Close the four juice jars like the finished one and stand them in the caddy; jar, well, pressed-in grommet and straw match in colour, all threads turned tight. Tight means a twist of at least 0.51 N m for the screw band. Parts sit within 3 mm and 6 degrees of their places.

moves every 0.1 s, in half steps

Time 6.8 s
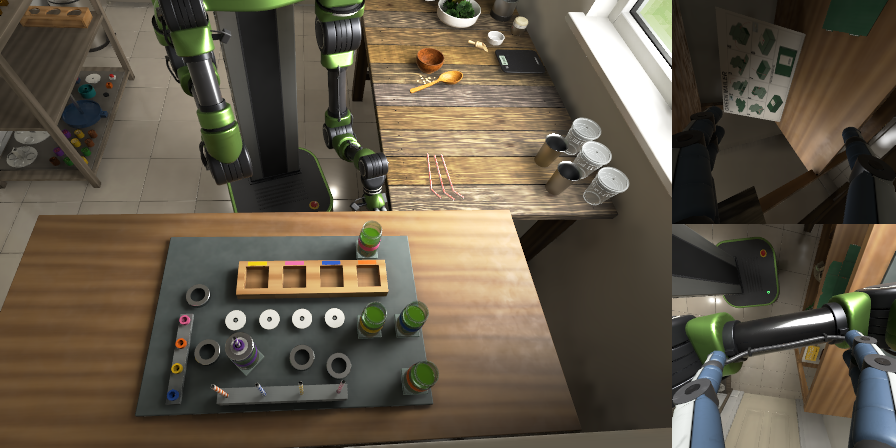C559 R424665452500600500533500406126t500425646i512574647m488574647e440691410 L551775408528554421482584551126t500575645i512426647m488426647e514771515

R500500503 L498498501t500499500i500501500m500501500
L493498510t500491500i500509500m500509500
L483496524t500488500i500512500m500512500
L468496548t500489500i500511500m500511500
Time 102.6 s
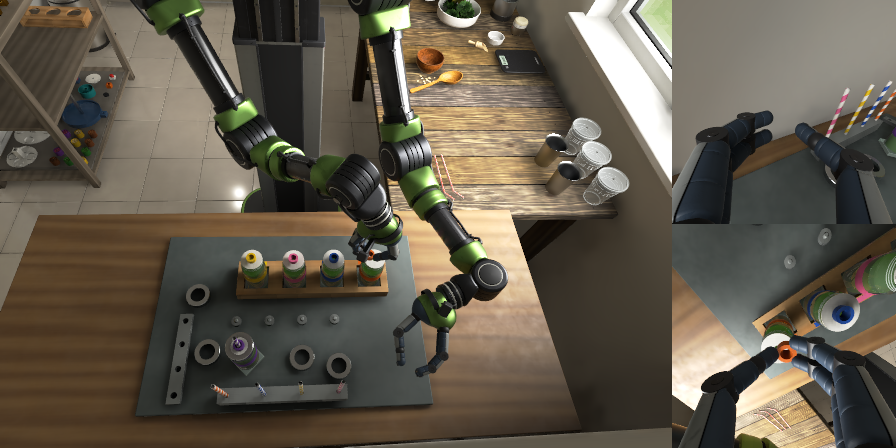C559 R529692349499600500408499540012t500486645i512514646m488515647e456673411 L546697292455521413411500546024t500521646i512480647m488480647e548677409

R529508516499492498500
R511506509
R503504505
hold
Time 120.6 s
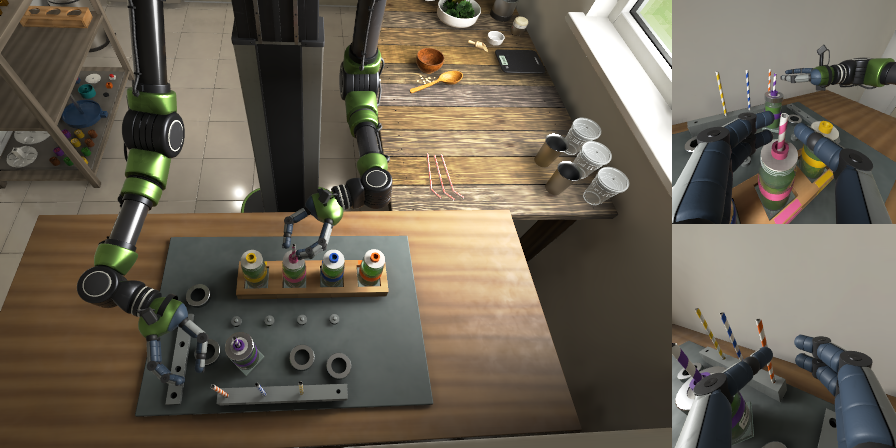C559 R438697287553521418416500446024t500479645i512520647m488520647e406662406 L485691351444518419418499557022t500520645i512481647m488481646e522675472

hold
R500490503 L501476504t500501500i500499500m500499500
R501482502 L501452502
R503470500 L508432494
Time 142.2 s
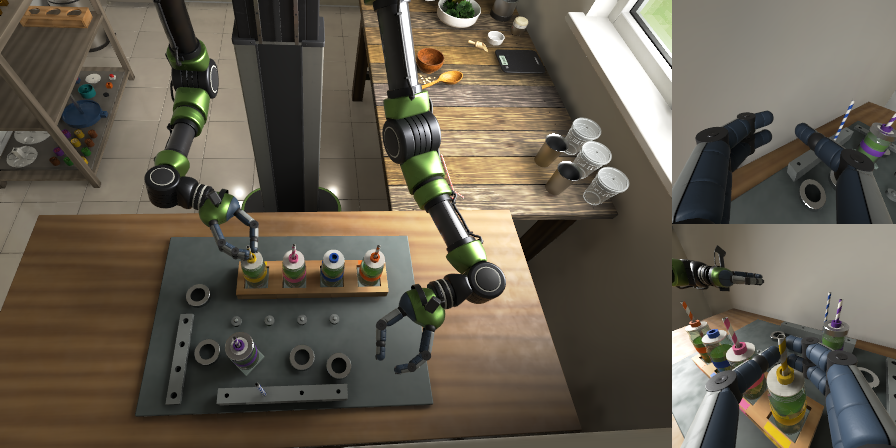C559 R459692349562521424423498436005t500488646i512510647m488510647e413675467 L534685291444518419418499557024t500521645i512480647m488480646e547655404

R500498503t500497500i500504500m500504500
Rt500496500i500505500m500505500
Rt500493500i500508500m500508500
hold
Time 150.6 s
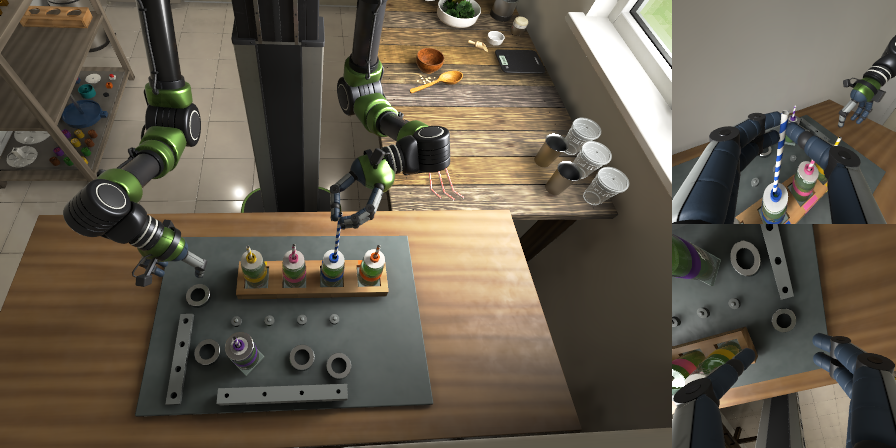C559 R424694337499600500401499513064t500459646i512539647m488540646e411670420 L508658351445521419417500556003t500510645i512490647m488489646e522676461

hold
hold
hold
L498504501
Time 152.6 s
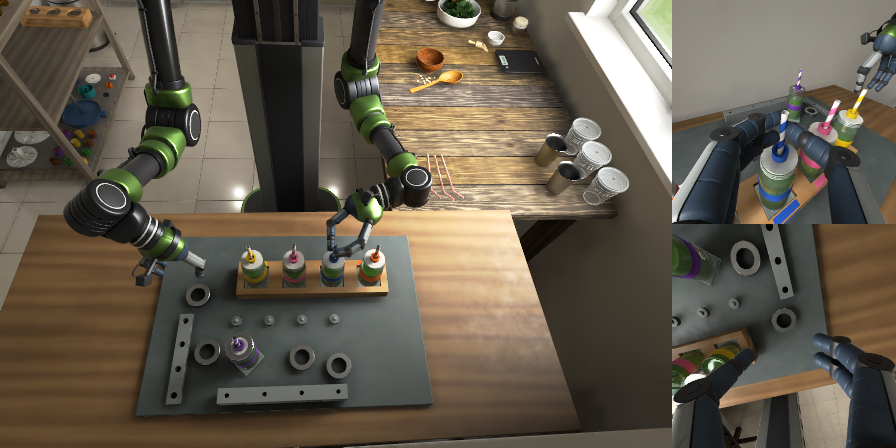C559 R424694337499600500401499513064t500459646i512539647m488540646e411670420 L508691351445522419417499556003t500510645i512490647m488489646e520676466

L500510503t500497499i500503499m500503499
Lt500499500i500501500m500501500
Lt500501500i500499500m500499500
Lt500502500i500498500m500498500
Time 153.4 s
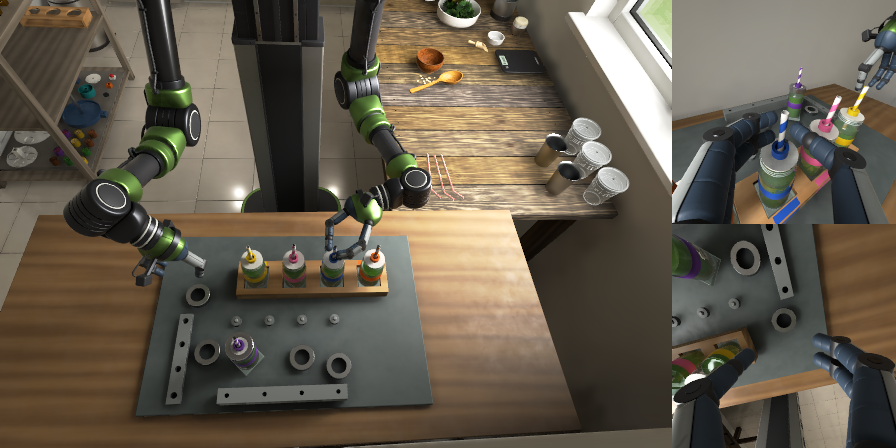C559 R424694337499600500401499513064t500459646i512539647m488540646e411670420 L508692351445522420417499556017t500517646i512483647m488483646e520676466

hold
Lm500499500
hold
hold
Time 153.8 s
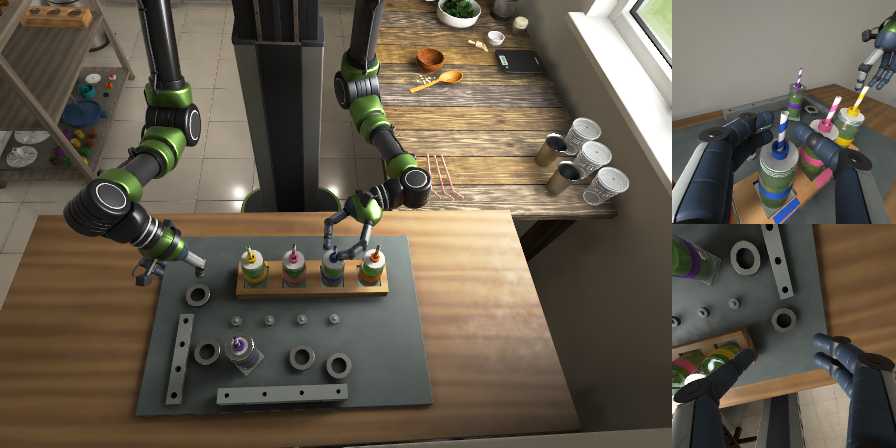C559 R424694337499600500401499513064t500459646i512539647m488540646e411670420 L508692351445522420417499556022t500520646i512481647m488481647e520676466

R500502503 L501476502t500508499i500493499m500492500
R500510503 L500454500t500516499i500484499m500484500
R501538504 L497434495504496499500t500520500i500480500m500480500
R501566504500502497500 L492434486513492498500i500484500
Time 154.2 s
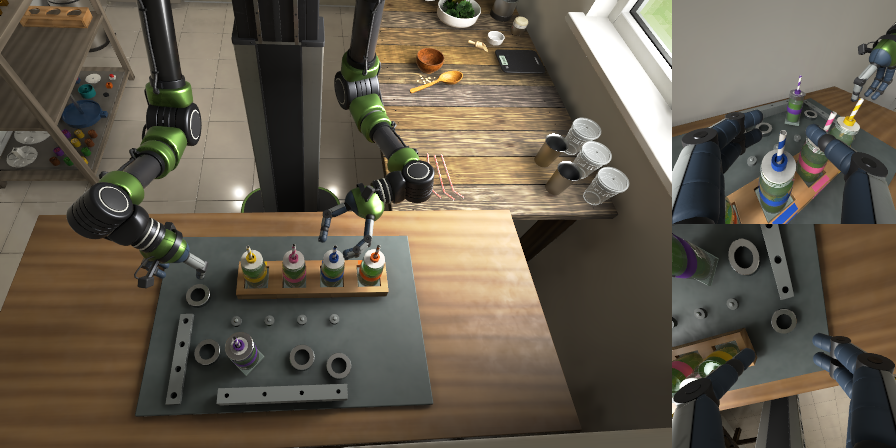C559 R424696337499600500401499513064t500459646i512539647m488540646e411670421 L508685351445523419417498556047t500533645i512469647m488469647e520676466

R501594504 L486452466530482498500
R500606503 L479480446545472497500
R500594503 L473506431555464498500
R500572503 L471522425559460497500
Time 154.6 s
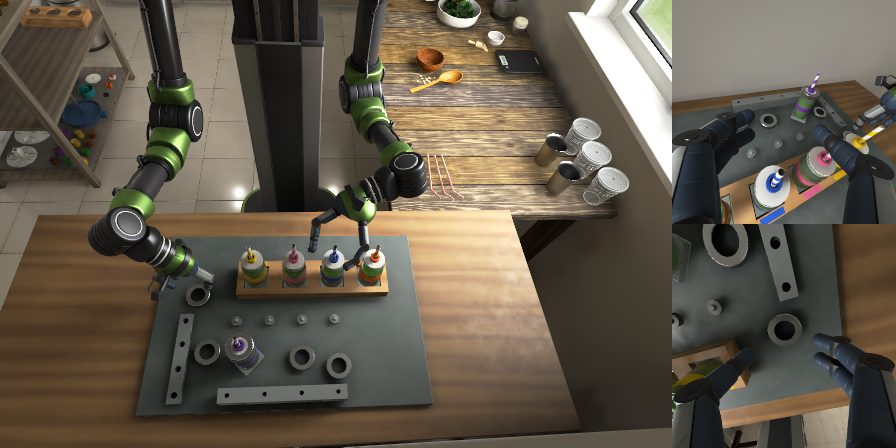C559 R425715338501600501401501513064t500459646i512539647m488540647e411671425 L504682341460547421408486538063t500541646i512460647m488460647e523676462

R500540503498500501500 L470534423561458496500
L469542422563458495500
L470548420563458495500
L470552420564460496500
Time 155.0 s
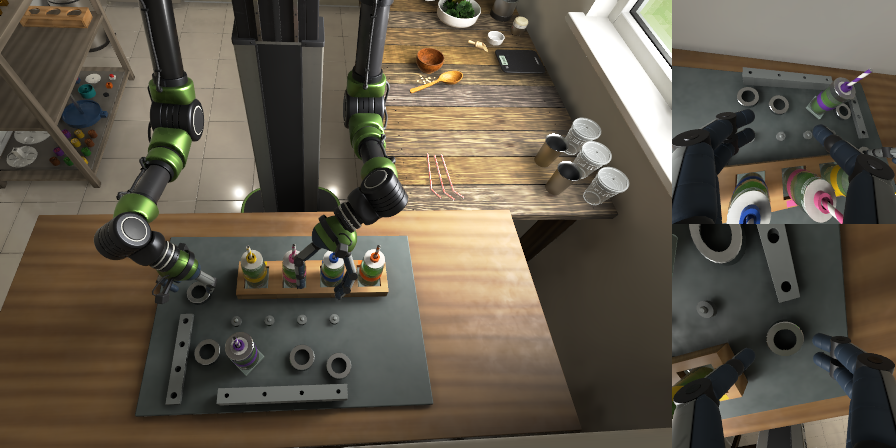C559 R424719338500600500401500513064t500459646i512539647m488540646e411672426 L499690326481576438402481507064t500541646i512460647m488460647e524675446

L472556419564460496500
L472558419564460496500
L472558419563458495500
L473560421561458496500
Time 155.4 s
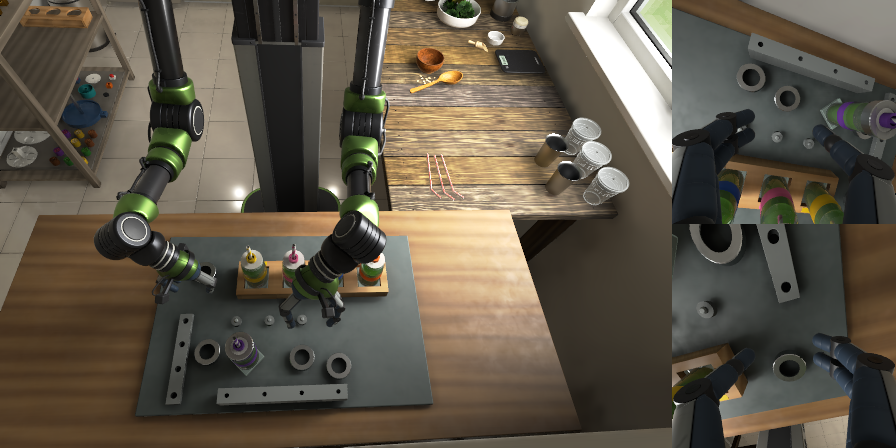C559 R424719337500600500401500513064t500459646i512539647m488540646e411672426 L494702312495595470404487475064t500541646i512460647m488460647e521668422

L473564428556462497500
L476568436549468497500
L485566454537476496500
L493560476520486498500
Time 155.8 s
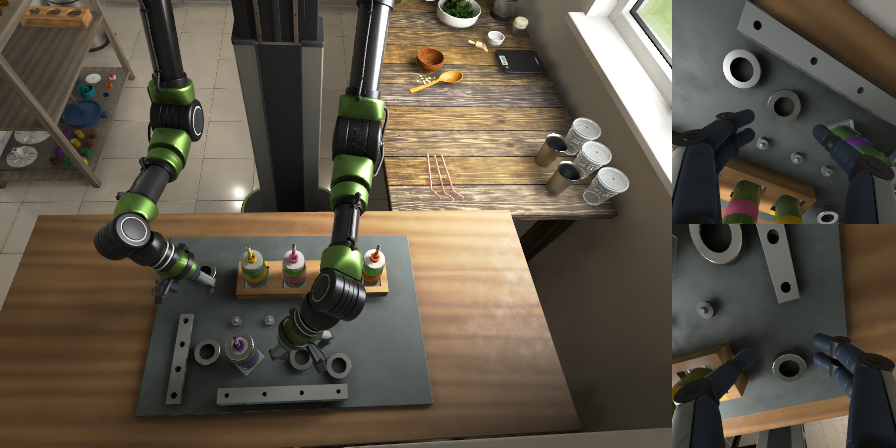C559 R424719337500600500401500513064t500459646i512539647m488540646e411672426 L491713302500600496410498456064t500541646i512460647m488460647e516654398

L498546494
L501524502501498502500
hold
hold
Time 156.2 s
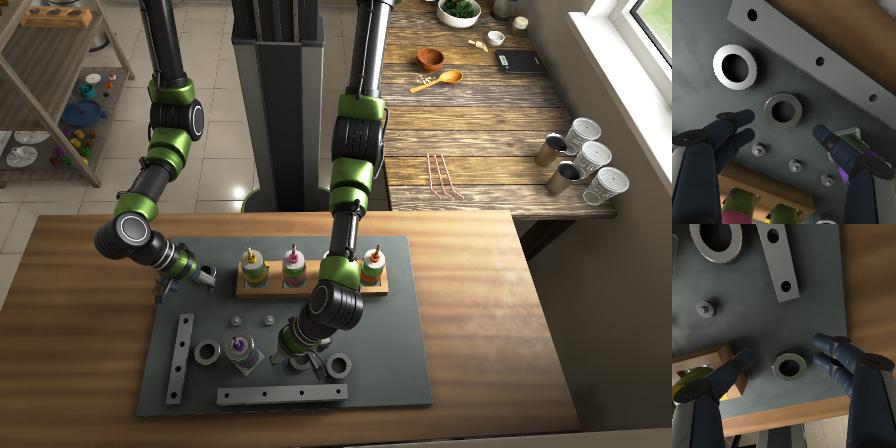C559 R424719338500600500401500513064t500459646i512539647m488540646e411672426 L490719301500600500411500454064t500541646i512460647m488460647e516650394

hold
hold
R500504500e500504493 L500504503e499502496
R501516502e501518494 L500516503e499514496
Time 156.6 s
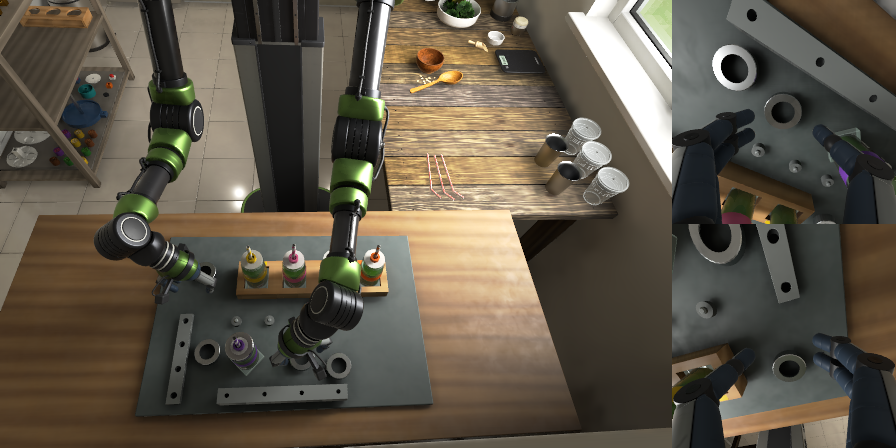C559 R424719337500600500401500513064t500459646i512539647m488540646e411672426 L490719301500600500411500454064t500541646i512460647m488460647e516651394

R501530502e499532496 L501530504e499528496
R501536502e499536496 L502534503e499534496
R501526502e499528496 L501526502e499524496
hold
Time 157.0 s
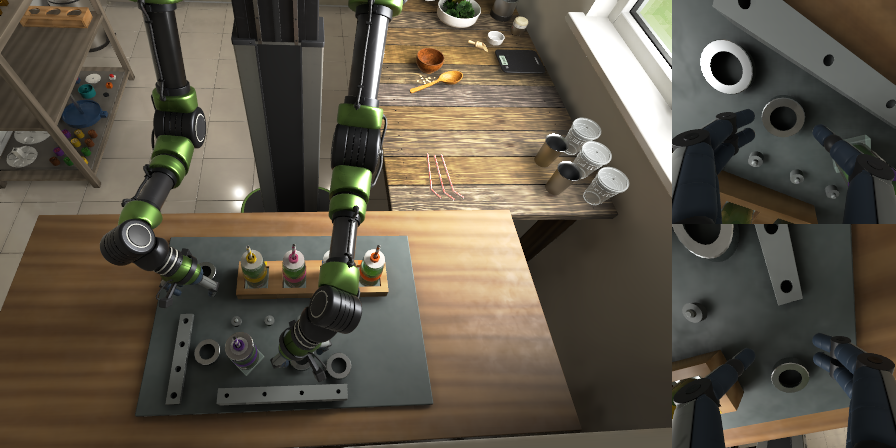C559 R424725337500600500401500513064t500459646i512539647m488540646e411678426 L490725301500600500411500454064t500541646i512460647m488460647e516656395

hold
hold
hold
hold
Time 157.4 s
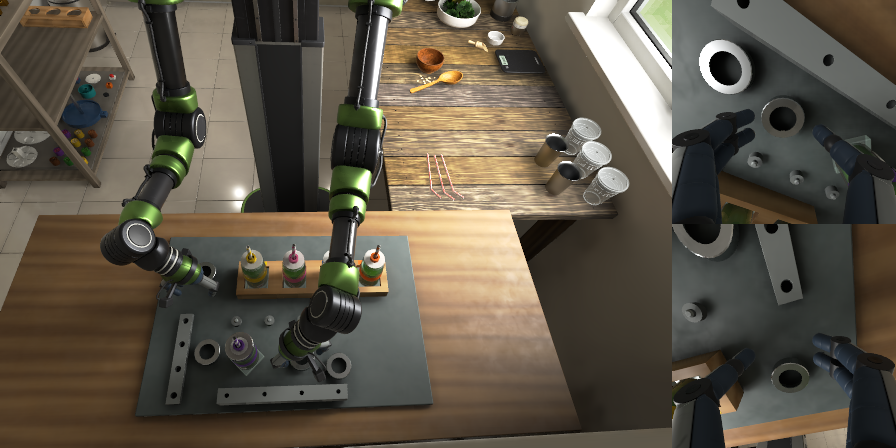C559 R424725338500600500401500513064t500459646i512539647m488540646e411678426 L490725301500600500411500454064t500541646i512460647m488460647e516657395

hold
R500500510
R501498522
R504498547 L501498504
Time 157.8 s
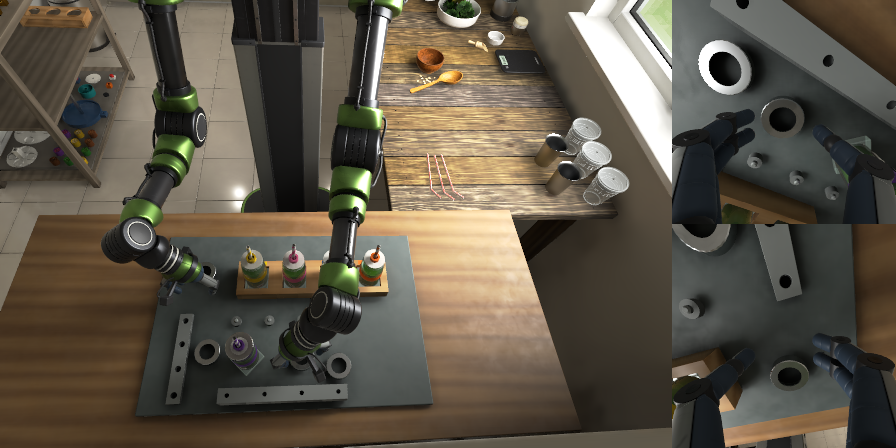C559 R424725339500600500401500513064t500459646i512539647m488540646e412679427 L490725301500600500411500454064t500541646i512460647m488460647e516657394

R506498564
R506500567500498500500
R505500555
R503500539 L500498503502498499500
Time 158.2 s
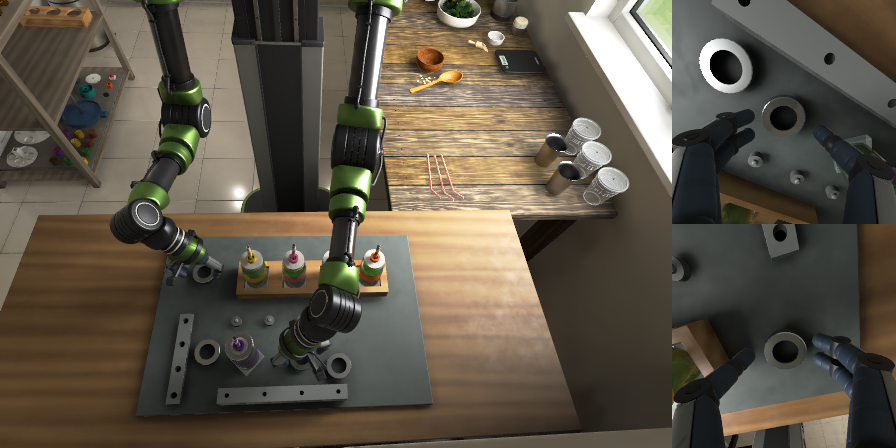C559 R425725350500600500401500512064t500459646i512539647m488540646e412681437 L490725301500600500411500454064t500541646i512460647m488460647e516657395

R504500527
R502500516
R501500512
R500498507
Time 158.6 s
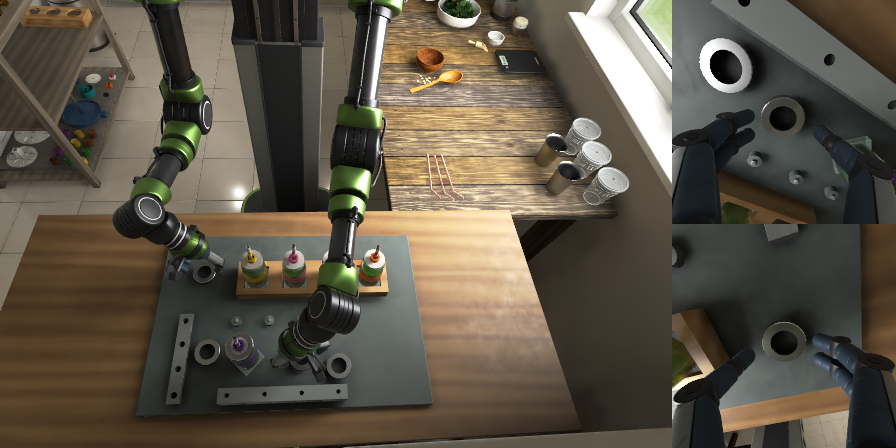C559 R426725353500600500401500512064t500459646i512539647m488540646e412681441 L490725301501600501412501453064t500541646i512460647m488460647e516656394

R501498504
hold
hold
R501512502 L501510502498502501500
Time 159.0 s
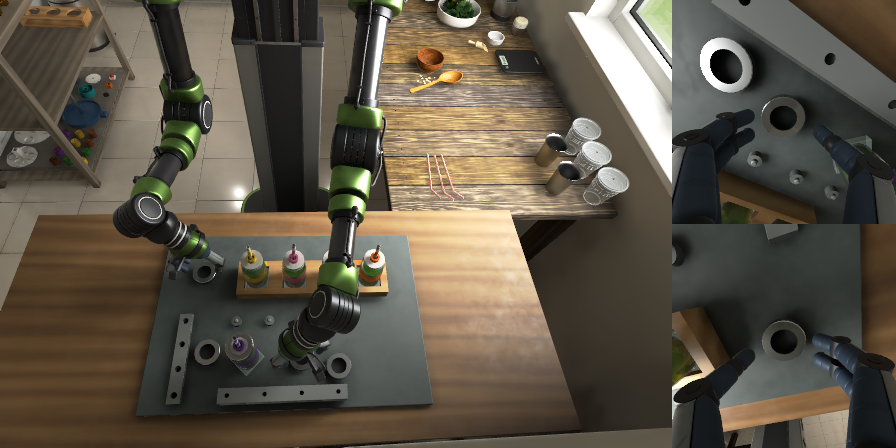C559 R426725353500600500401500512064t500459646i512539647m488540646e412682441 L490725301501600501412501453064t500541646i512460647m488460647e516657394

R501526502500502503500 L501524502
R502534503 L502534503
R501534502 L502534503
R501526502 L501524502
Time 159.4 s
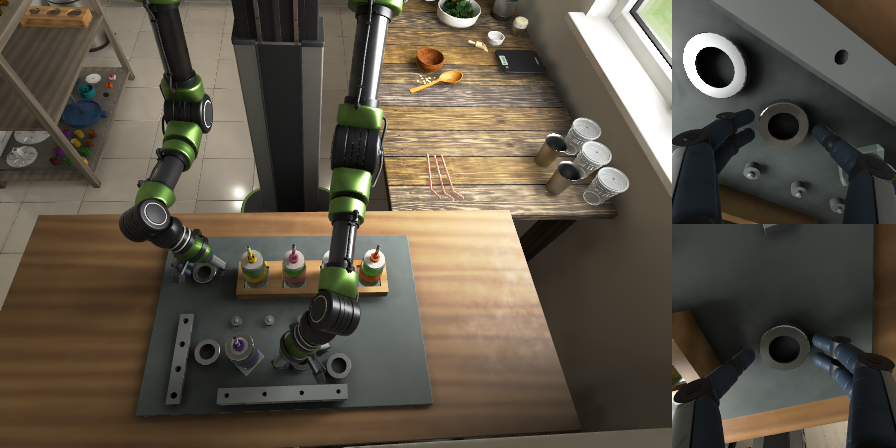C559 R426731353499600500401499513064t500459646i512539647m488540646e412682442 L491731301500600500411500454064t500541646i512460647m488460647e516656393

R501516502 L501514502
hold
hold
hold
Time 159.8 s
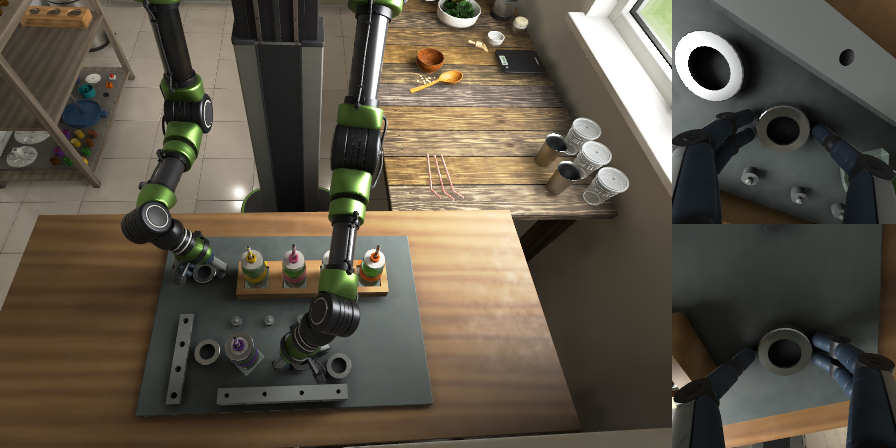C559 R426733353499600500401499513064t500459646i512539647m488540646e413682442 L491732301500600500411500454064t500541646i512460647m488460647e516655393

Rt500508500i500492500m500492500 Lt500492500i500508500m500508500
Rt500502500i500499500m500499500 Lt500498500i500501500m500501500
Rt500507499i500494499m500495500 L500498503t500493499i500506500m500506500
Rt500505500i500494500m500495500 Lt500495500i500505500m500505500
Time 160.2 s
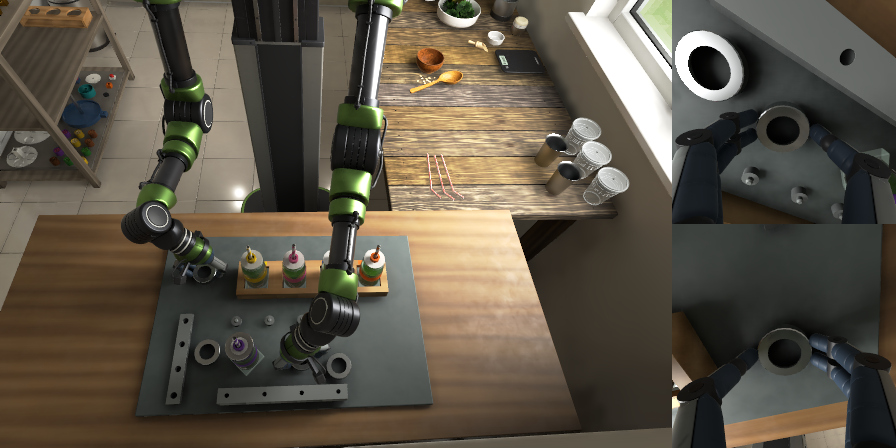C559 R426733353499600500401499513055t500464645i512535647m488536647e413682442 L491733301500600500411500454055t500536645i512464647m488464647e516655393

Ri500495500m500495500
Rt500499500i500501500m500495500 Lt500499500i500501500m500501500
Rt500505499i500496499m500497500 Lt500492498i500505499m500505499
R500500503t500512497i500491498m500493499 Lt500486496i500509498m500510498
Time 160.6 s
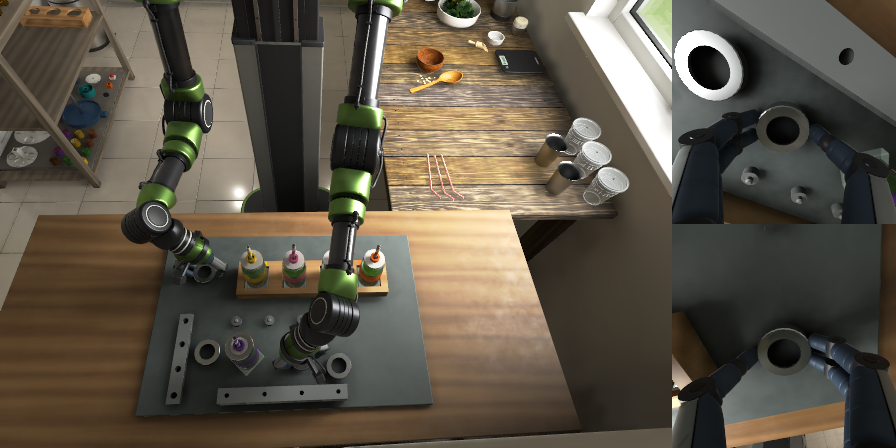C559 R426732353499600500401499513052t500464646i512534647m488534647e413682442 L490732301500600500411500454052t500534645i512466647m488465647e516655393

Rt500519495i500487497m500489497 Lt500482495i500513497m500513497
Rm500488498 Lt500484496
Rt500517496i500486497m500487497 Li500514497m500515497
hold
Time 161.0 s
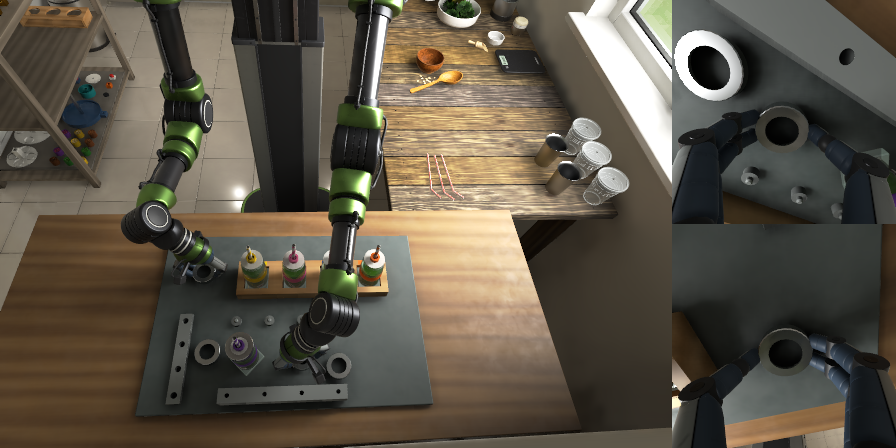C559 R426733353499600500401499513050t500467645i512534646m488534646e413682442 L490732301500600500411500454050t500533645i512466646m488465646e516655393

hold
R501494502 L500494503
R501484502e499486496 L500484503e500484497
R501470502e499470496 L501470504e499466496
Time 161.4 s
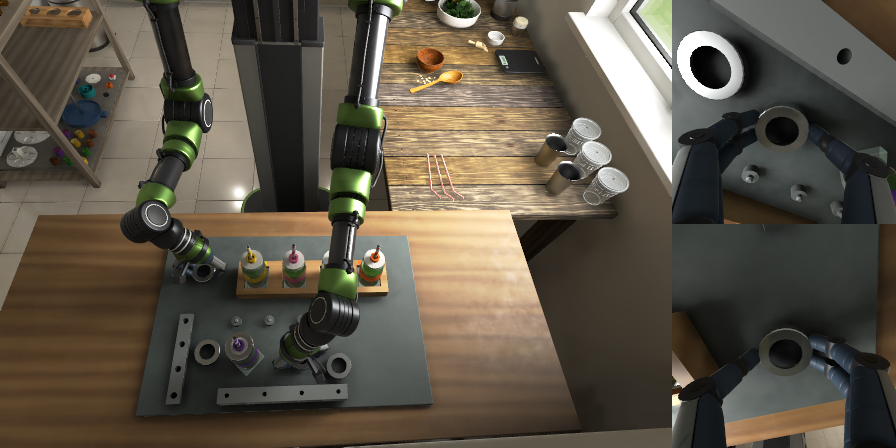C559 R426731353499600500401499513050t500467645i512534646m488534646e413681442 L490731301500600500411500454050t500533645i512466646m488465646e516655393

R501454502e499454496 L501452502e499450496
R500440503e499450496 L502440503e500448497
R500438503e499450496 L502438503e502448499
R501440502e499450496 L501440504e500448497
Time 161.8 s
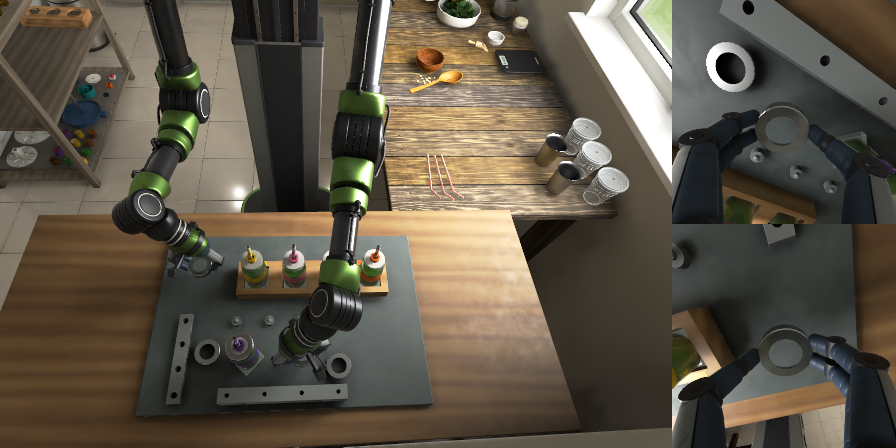C559 R426721353499600500401499513050t500467645i512534646m488534646e412673442 L491721301500600500411500454050t500533645i512466646m488465646e516647393

R501446502e499448496 L500446503e499446496
R501450502e499450496 L500448503e499444496
R501450502e499450496 L500448503e499446496
R500452503e499450496 L501448502e499446496
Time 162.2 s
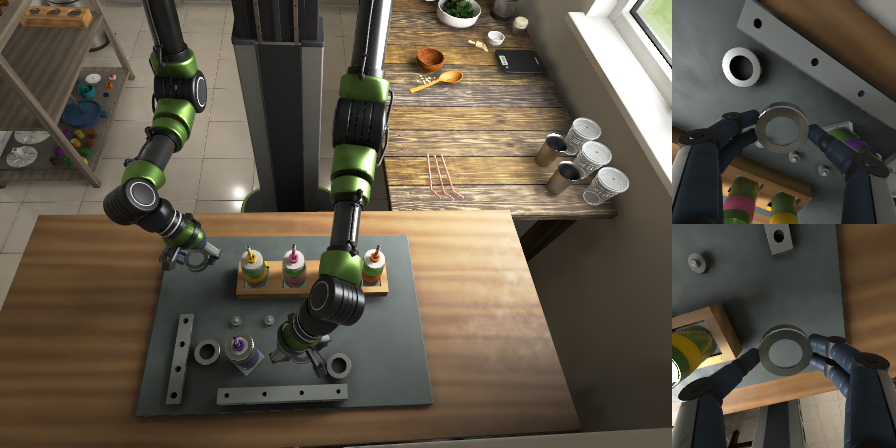C559 R426712353499600500401499513050t500467645i512534646m488534646e412664442 L490712301500600500411500454050t500533645i512466646m488465646e516638393

R500452503e499450496 L501450502e501446494
R500452503e499450496 L501452502e501446494
R501452502e499450496 L501452504e501446494
R501460502e499450496 L501460504e500442493
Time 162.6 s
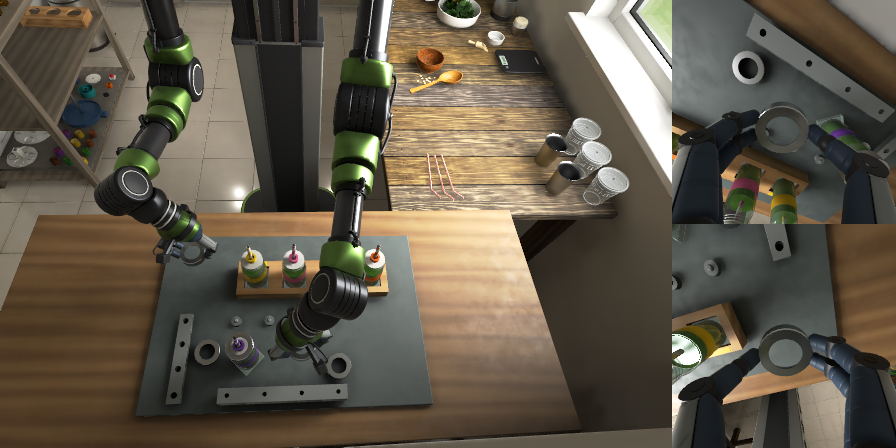C559 R426704353499600500401499513050t500467645i512534646m488534646e412655442 L490703301500600500411500454050t500533645i512466646m488465646e516629393

R501474502e499462496 L501472504e499454491
hold
hold
hold
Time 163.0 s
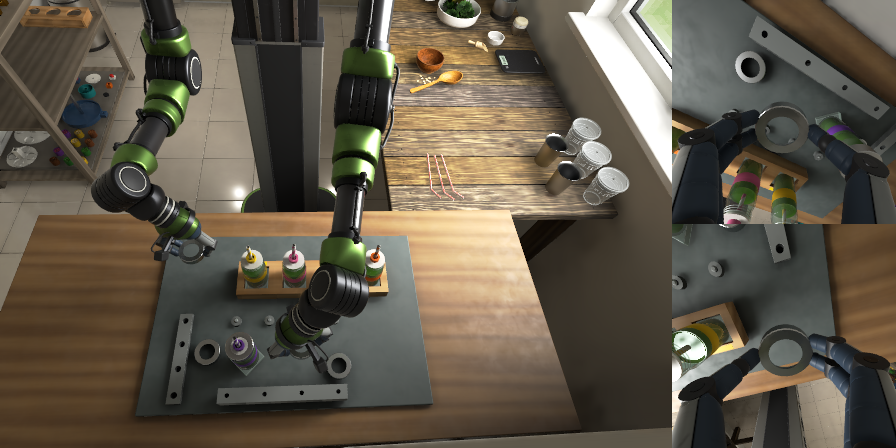C559 R426702353499600500401499513050t500467645i512534646m488534646e413650442 L490701301500600500411500454050t500533645i512466646m488465646e516624393

hold
hold
R502480503 L502476506500498500500
R504460502500498500500 L504454517500494500500
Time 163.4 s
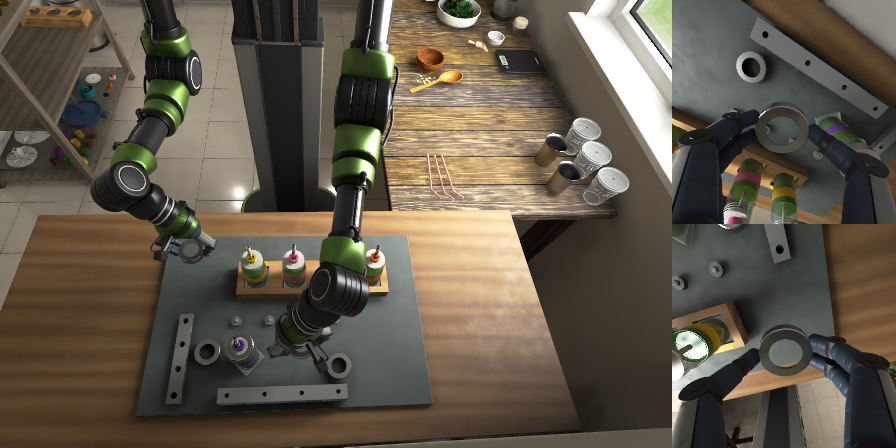C559 R426700353499600500401499513050t500467645i512534646m488534646e413651442 L491699301500600500412500453050t500533645i512466646m488465646e516624393

R517436500499492498500 L513434540500484500500
R530422498499486498500 L522430568500472500500
R554416496500476500500 L531430591500462500500
R573420495500468500500 L535434608500454500500
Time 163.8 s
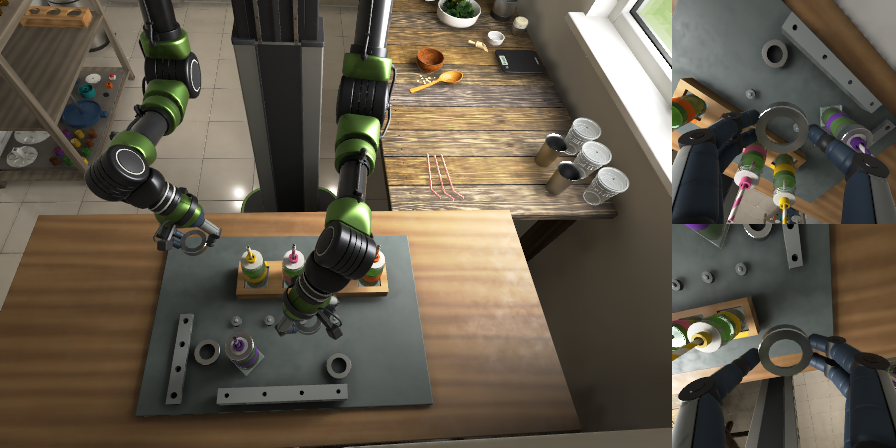C559 R432687352500600499400500503050t500467645i512534646m488534646e413650439 L494687313500600500421500439050t500533645i512466646m488465646e518636407

R589430491502460499500 L538442615500450500500
R598442489502456499500 L540448619500448500500
R601458490502454499500 L541460620501446502500
R598474489500456500500 L540470621503446500500
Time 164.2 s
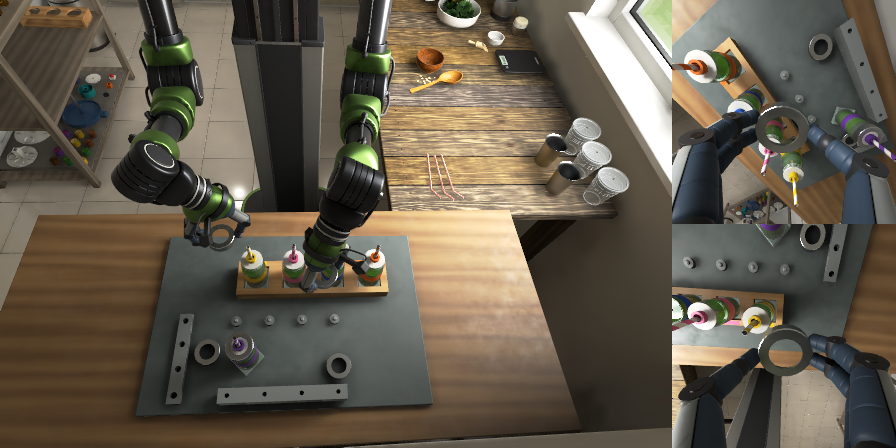C559 R449677350500600500403500476050t500467645i512534646m488534646e417648428 L502679334500600499445499417050t500533645i512466646m488465646e520646429

R583492492499464498500 L536484609503452500500
R563502495499472498500 L528496591502462499500
R538510498500482497500 L519506565502474499500
R519512499 L511510539502484499500
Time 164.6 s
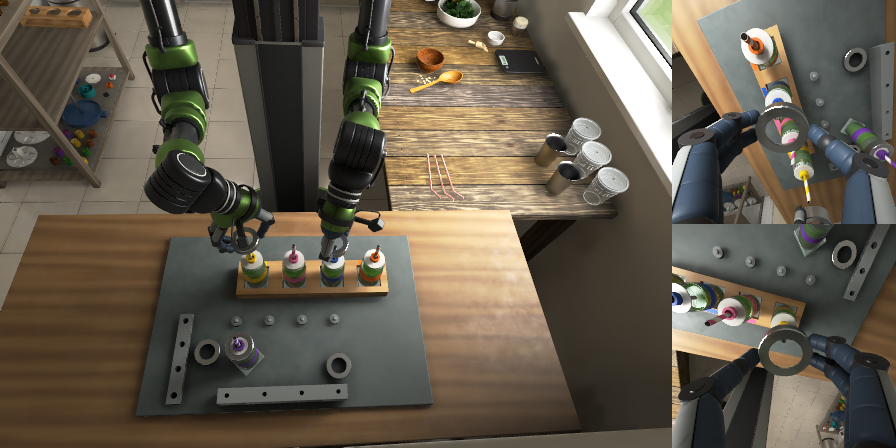C559 R460678349500600500408500460050t500467645i512534646m488534646e422646422 L507678349500600500464499407050t500533645i512466646m488465646e522650446

R507512500500496500500 L506512518502492499500
R501508502 L500510507
R498504501500500500500
hold
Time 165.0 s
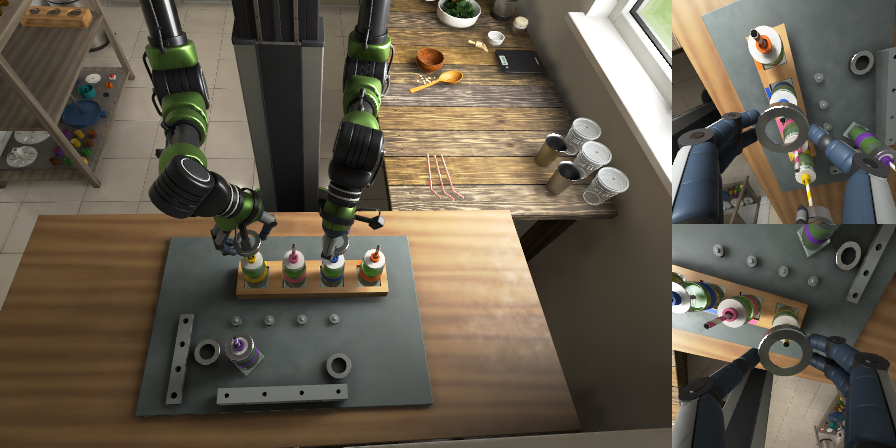C559 R461679349500600500409500460050t500467645i512534646m488534646e422645422 L507680350500600500467500406050t500533645i512466646m488465646e522651448

hold
hold
R500498503
Rt500515497 L501500502
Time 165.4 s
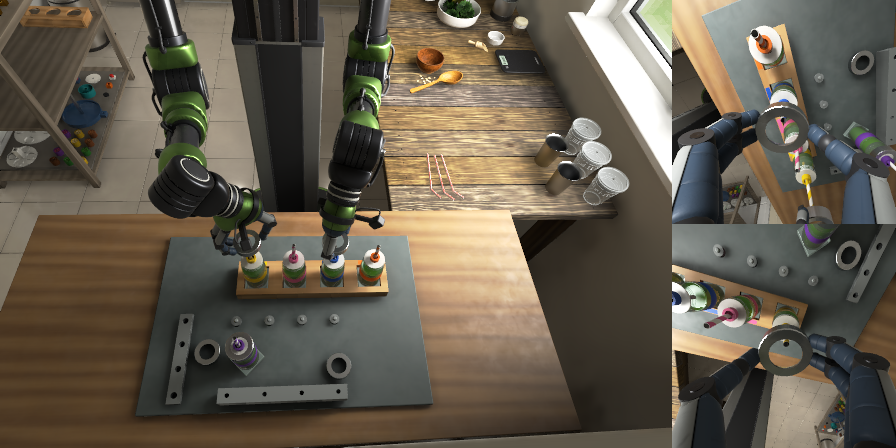C559 R461679349500600500408500460050t500467645i512534646m488534646e422645422 L507680350500600500466500406050t500533645i512466646m488465646e522651448

R500516503503494500500 L501516502500502500500t500486497i500513497m500514497
R497538502507486500500t500514498i500487498m500488498 L503538500500506500500t500487498i500512498
R495560503508478501500 L501560502500512500500m500513498
R497574502506474501500t500514498i500488498 L500574500498514501500
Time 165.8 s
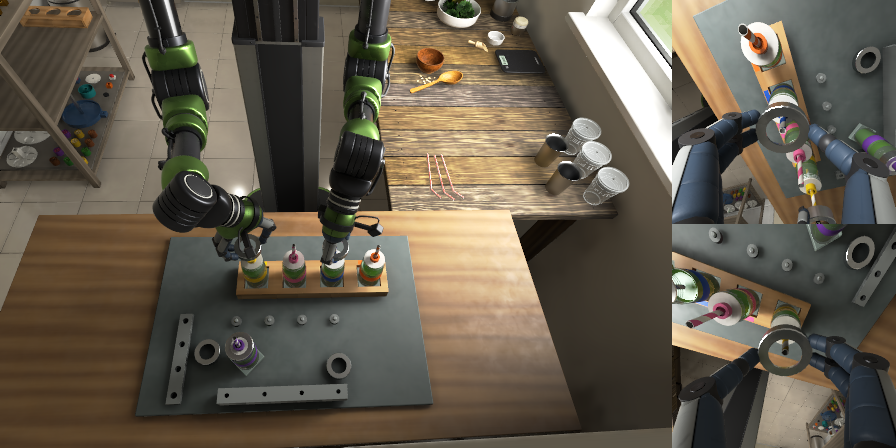C559 R460687349500600504413502452050t500466645i512534646m488533646e422645421 L507687350500600500462500407050t500534645i512467646m488466646e522651449

R498574501503476500500m500489498 L498574501498512501500i500511498m500512498
R500566503500482500500 L500566503498508501500
R500546503 L500546503
R500528503 L500528503
